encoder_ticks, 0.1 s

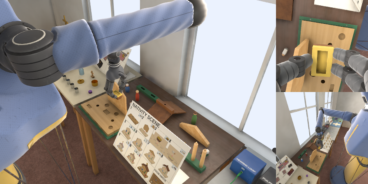R joints 96 24 -117 123 -67 -9 14, 565 -55 249, 1 0 -100, -99 15 -1, 31, tips 0 -27 176, 15 27 178, -15 26 178. Torso joints 922. Base. Camera -199 -813 1048, 63 50 -60, 61 -79 -1
3140,2326,715,3447,1289,1941,2209,31,0,-27,176,15,27,178,-15,26,178,922,0,0,2048

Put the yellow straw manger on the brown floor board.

3116,2276,717,3466,1287,1917,2288,16,0,-14,172,15,16,175,-15,16,175,925,0,0,2048
